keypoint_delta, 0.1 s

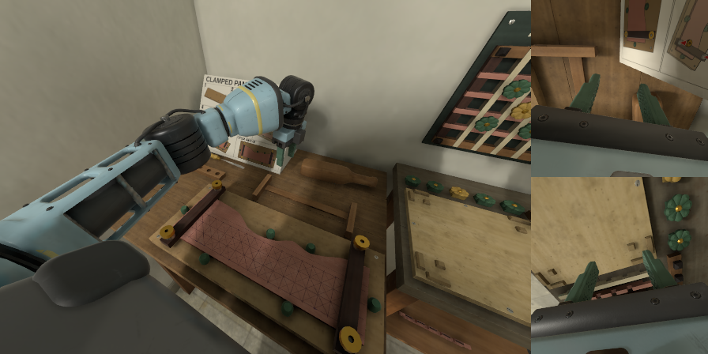R 577 292 213, 0 100 0, 55 0 83, 66. L 68 345 492, -5 100 3, 63 0 77, 56. Base. Head 29 41. Camera 1228, 0 66 75, 100 0 0

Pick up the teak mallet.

R500500500 L500500500 B501504503
